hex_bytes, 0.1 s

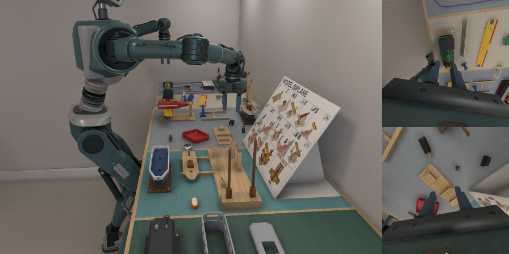R 162 385 1271, -3 100 -1, 89 2 -45, 46. L -150 269 1829, -1 100 0, 96 0 -28, 26. Base. Camera 500, -1 34 94, 100 2 0

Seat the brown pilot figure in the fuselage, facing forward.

810817813800800800943800800800800800800C2E800800800
